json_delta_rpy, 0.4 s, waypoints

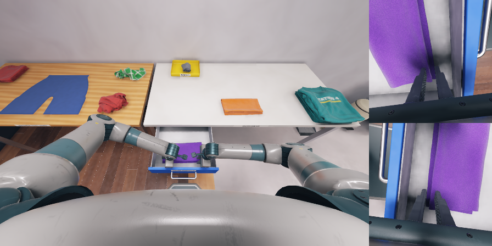R 368 -98 703, 8 18 -98, 100 -2 8, 22. L 366 116 703, 9 19 -98, -100 1 -9, 22. Base. Head 0 57. Camera 124 -1 1570, 54 0 -84, 0 -100 0

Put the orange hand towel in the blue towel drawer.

{"right": {"position": {"x": 23.6, "y": -6.1, "z": 135.6}, "rotation": {"roll": -1.6, "pitch": 3.9, "yaw": 0.8}}, "left": {"position": {"x": 24.7, "y": 6.0, "z": 134.2}, "rotation": {"roll": -9.1, "pitch": 4.4, "yaw": -0.3}}, "base": {"forward": -0.2, "left": 0.0, "turn_left": 0.0}, "head": {"pan": -0.1, "tilt": 0.0}}
